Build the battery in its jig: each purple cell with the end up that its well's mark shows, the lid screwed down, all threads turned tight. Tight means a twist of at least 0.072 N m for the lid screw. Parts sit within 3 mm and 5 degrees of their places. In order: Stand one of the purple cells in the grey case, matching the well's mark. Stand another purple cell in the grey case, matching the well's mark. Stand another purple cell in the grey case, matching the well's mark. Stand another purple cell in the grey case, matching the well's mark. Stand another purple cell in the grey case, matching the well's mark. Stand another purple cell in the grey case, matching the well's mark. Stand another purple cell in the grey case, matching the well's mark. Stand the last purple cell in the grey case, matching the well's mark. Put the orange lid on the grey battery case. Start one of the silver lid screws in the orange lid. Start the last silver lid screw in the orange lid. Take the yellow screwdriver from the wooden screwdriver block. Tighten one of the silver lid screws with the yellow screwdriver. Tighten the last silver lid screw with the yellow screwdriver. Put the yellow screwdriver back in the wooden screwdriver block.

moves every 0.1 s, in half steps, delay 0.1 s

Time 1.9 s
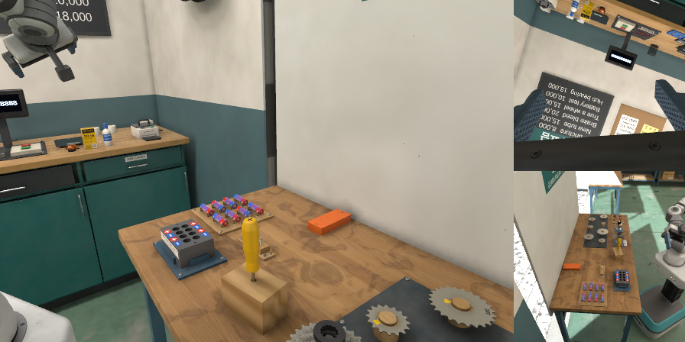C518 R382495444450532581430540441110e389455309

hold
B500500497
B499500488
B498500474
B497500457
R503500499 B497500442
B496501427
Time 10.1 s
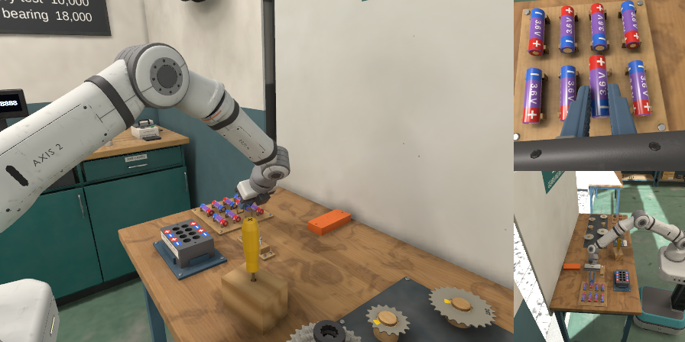C518 R489600473463575555582499558016e459501386

R469462437463496436500
R469466433472494425500
R468468435482490424500
R464472434488482438500
R454474435483476453500
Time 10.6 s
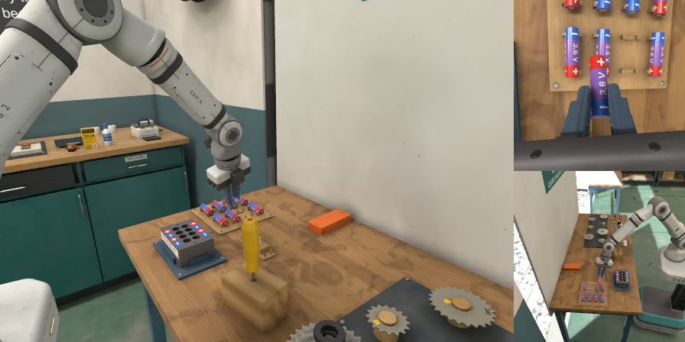C518 R480590456511594532569469565016e433473376

R453482429463474465500
R453486425446474465500
R456488420431478456500
R462486419427478444500
R464486422437474438500
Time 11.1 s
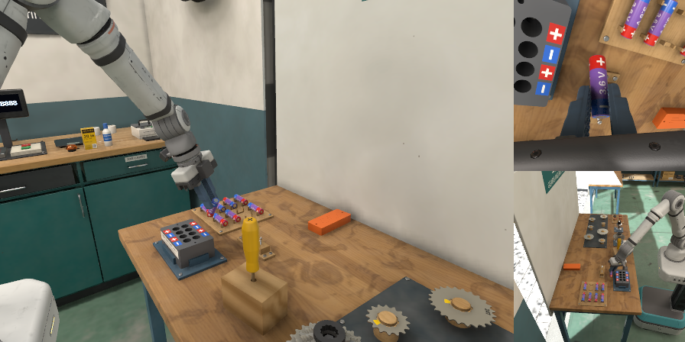C518 R470586439536593505544478587016e421468373

R463492431455470445500
R468504446472474463500
R477516466483484482500
R489516484492492495500
hold
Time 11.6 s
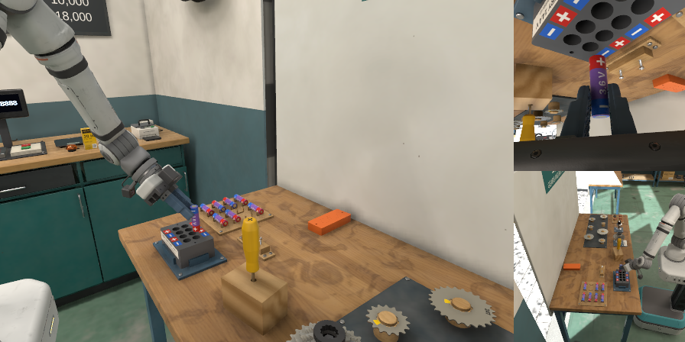C518 R462585424570570487519499598016e410468378

hold
hold
R503504499501500503500
R504508500500502504500
R503516499
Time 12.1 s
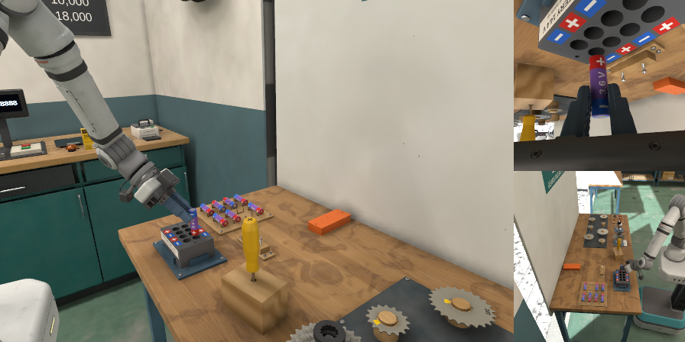C518 R462586423570570487518500598016e410469378

R502522501
R500528500
R500528500
R500528500
R498526499
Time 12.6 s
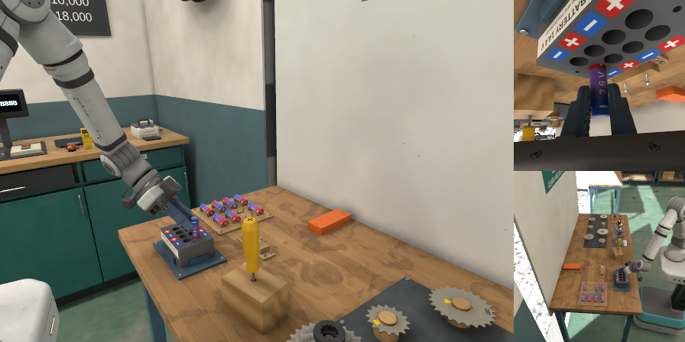C518 R462592423569571486519500598016e411472382

R499520497
R500512500
hold
hold
hold
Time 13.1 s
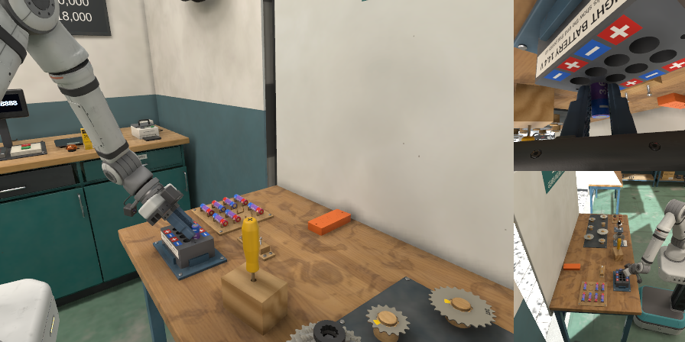C518 R462596423569571486519500598016e412474385

R500500500500500500510
R500500500500500500507
hold
hold
R500496500
R500476500
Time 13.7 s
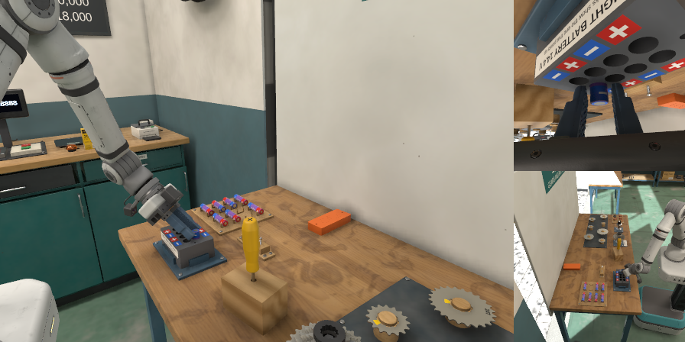C518 R462596423569571487519500598023e412474385

R500456500
R502452511507508500500
R505462522517522496504
R508478536533546493500
R509488541548568488500
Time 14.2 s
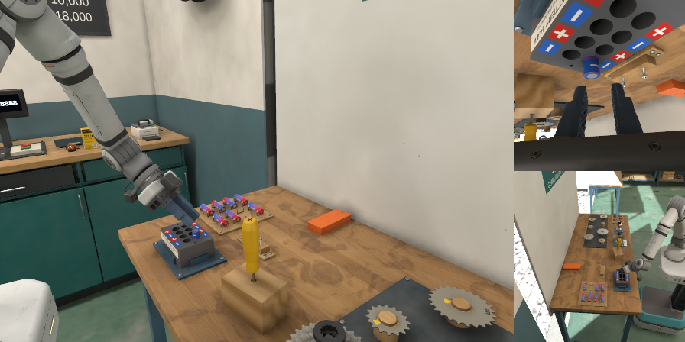C518 R462588425569571486525495597024e411470381

R510496544559584486500
R510500544564592482500
R510502544563594479500
R510504544563594476500
R510506544562594473500
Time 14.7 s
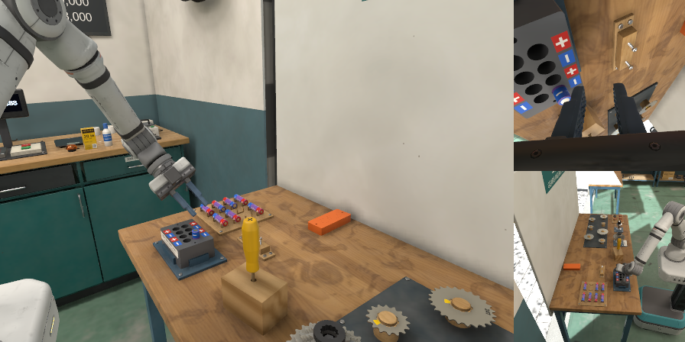C518 R465587436564572473575450544027e413477389

R509508541560594470500
R508508543559594467500
R508510543559594464500
R508512543555596462500
R508514543554596461500
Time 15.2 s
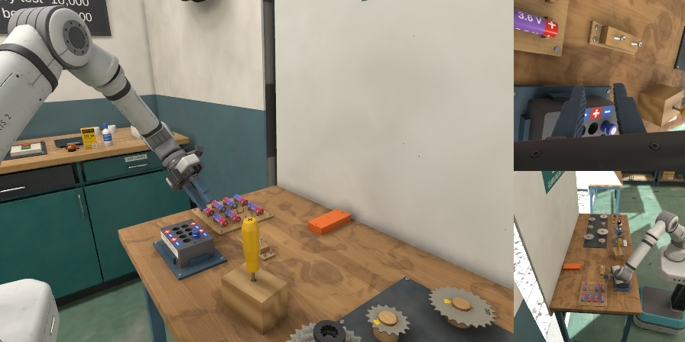C518 R467589448557573461554432451027e417488399

R508514543553596458500
R507516540551596457500
R507518540548596455500
R507522540545594453500
R507526538541588455500
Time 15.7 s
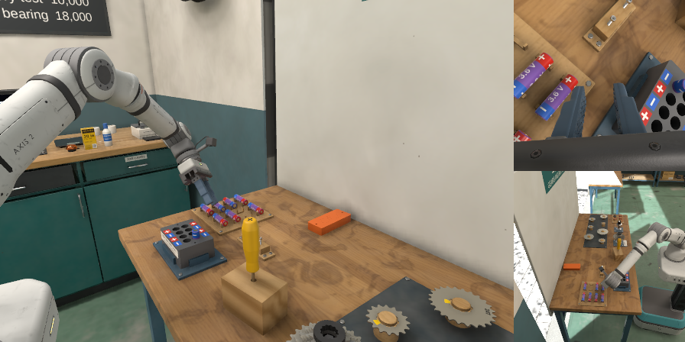C518 R469592458546574450469461413027e421504409

R504530534536578459500
R505534525524556470500
R504534517514532483500
R503522507505512492500
hold
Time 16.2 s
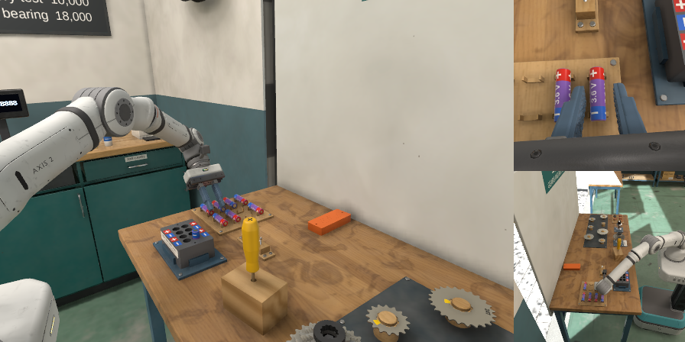C518 R470600466538574445418499442027e425521415

R498500499500500500500
hold
R500500500
R502504501
R503510502
R502520501
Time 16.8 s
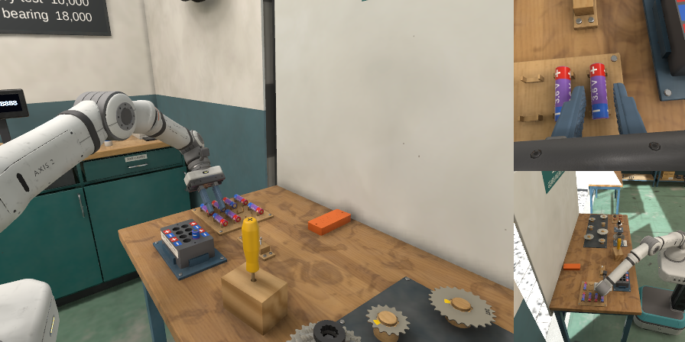C518 R470602466538574445417500444027e425523416

R502526501
R500524500
R500516500
hold
hold
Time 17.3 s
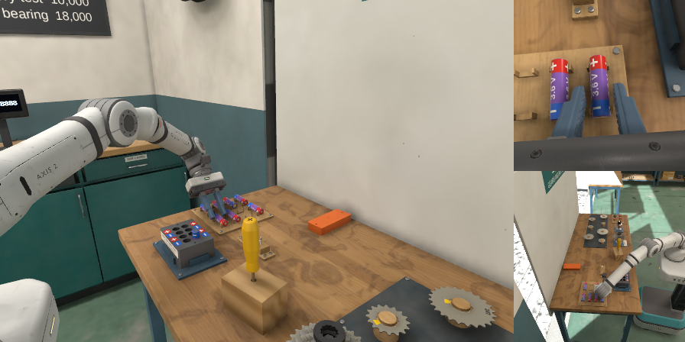C518 R470607466538574445417500444027e425526417

R500500500500500500472
hold
hold
hold
hold
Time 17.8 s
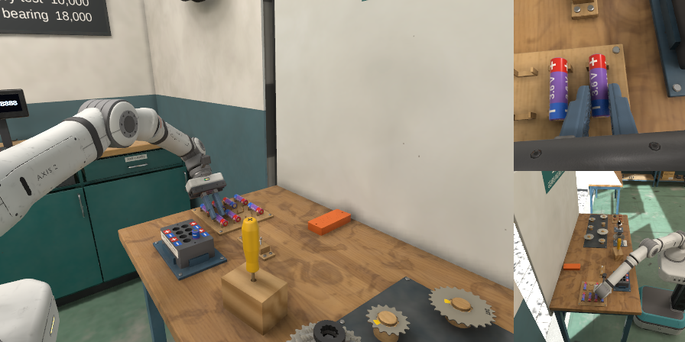C518 R470607466538574445417500444017e425526417

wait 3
R498478499499498502500
R498456496498494503500
R498444489490476512500
R494446480480454523500
R492452471467430536500
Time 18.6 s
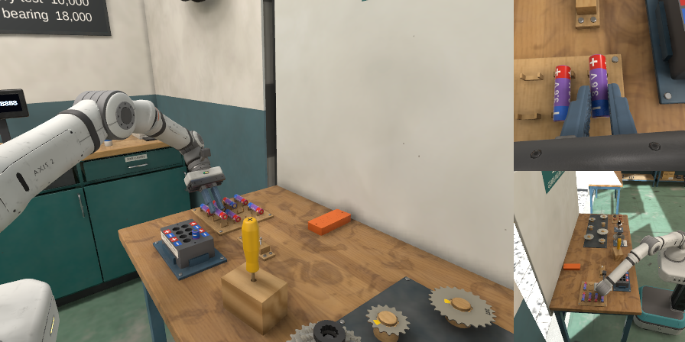C518 R470599465540574446425492435016e424517414

R490454463460414543500
R488462459454404546500
R488466456449402546500
R487470454446404544500
R488472452444404543500
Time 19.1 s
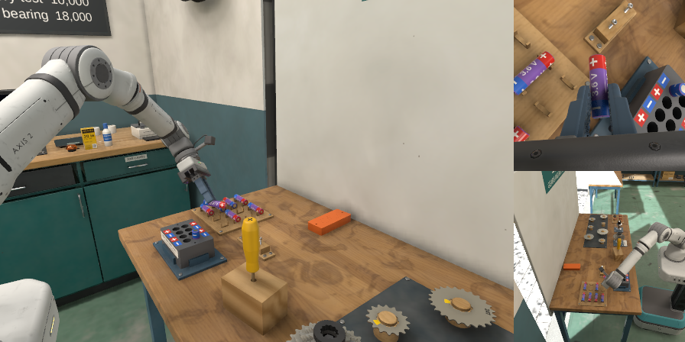C518 R468590456550572453491450414016e419500406

R486474451442404542500
R485476453440406538500
R485478453438406534500
R485482450436406533500
R485484450435406532500
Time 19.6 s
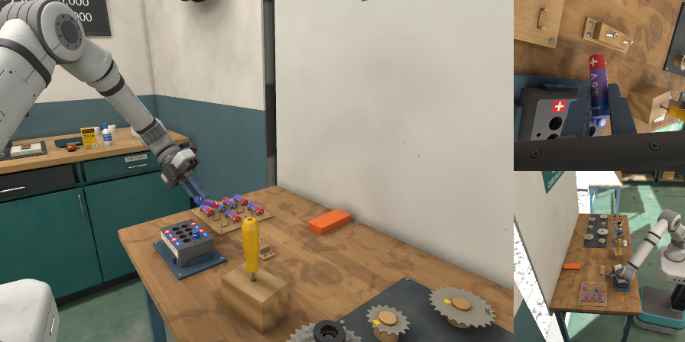C518 R464583443562570465570430484016e413481393

R485484450434406529500
R485486450432408525500
R484488447431408522500
R483492449432410518500
R483496449434416514500
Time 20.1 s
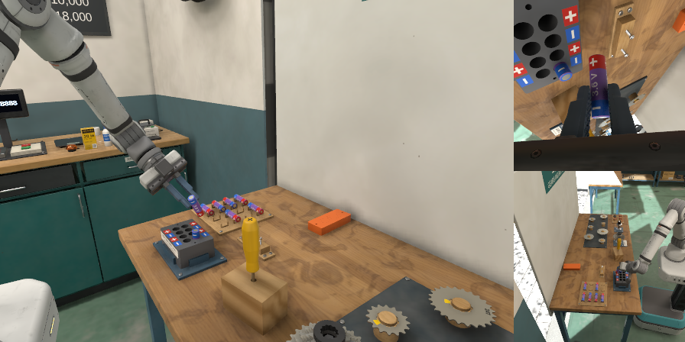C518 R460580430570568478557466575016e408470380

R484506451446434510500
R486516455462454507500
R492530471481476504500
R496538488
R498530499
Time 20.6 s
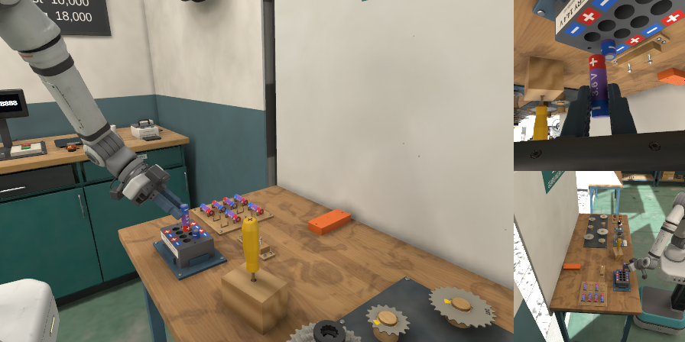C518 R457583420573567486519500598016e407467376

R500512500500500500500
hold
hold
R500502500
R500508500499500497500
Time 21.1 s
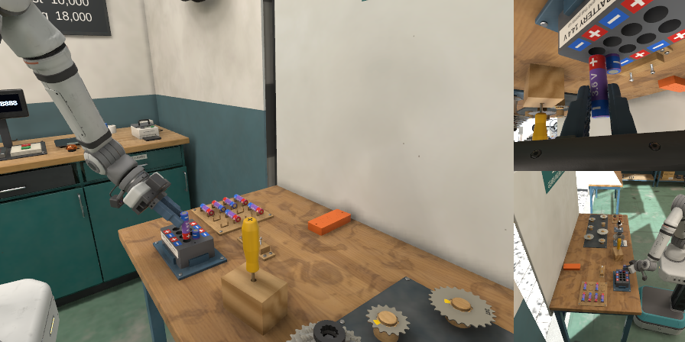C518 R457586420573567486518500598016e407468378

R500514500
R500522500
R500526500
R500526500
R500524500
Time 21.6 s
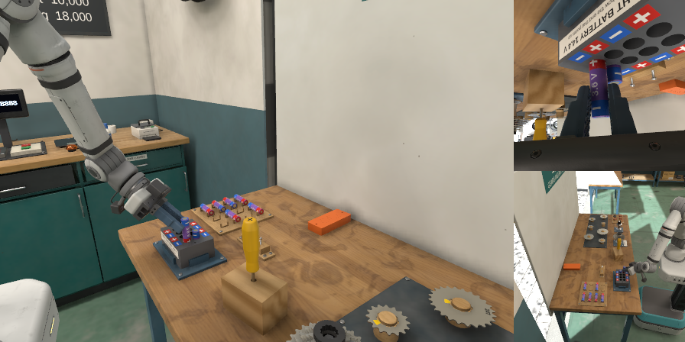C518 R457591420574566486518500598016e407471382

R498524499
R500518500
R500512500
R500506500
hold
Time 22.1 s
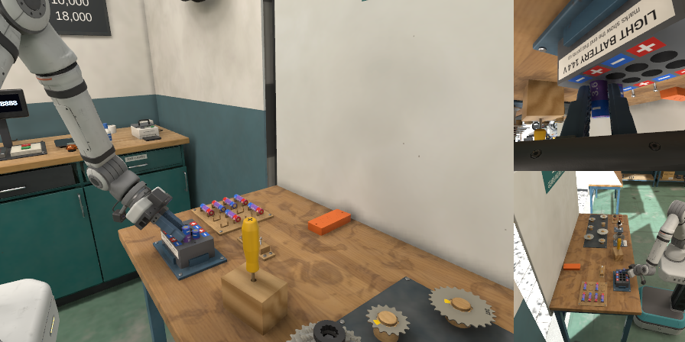C518 R457596420574566486518500598016e408474386

hold
hold
R500498500500500500510
R500498500500500500507
hold
R500500500
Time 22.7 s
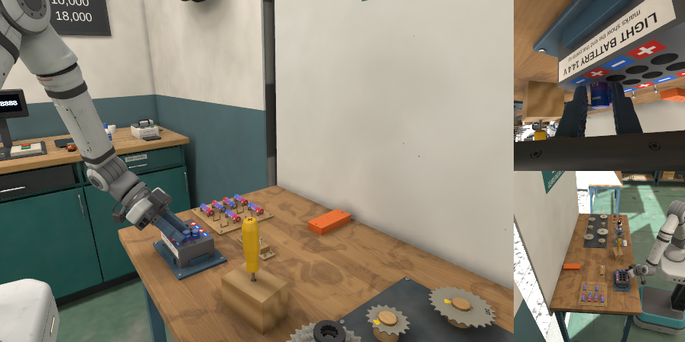C518 R457596420574566486518500598023e408474386

R500488500
R500464500
R506450506503504502500
R515452517508510505500
R532470539517522518504
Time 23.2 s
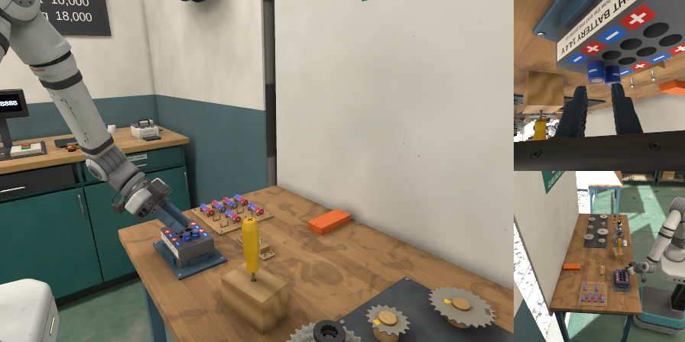C518 R458589420573567486520499598023e408471382

R549490565532536539500
R559504583550538556500
R559510590567530562500
R558510594576526556500
R563508598573526542500
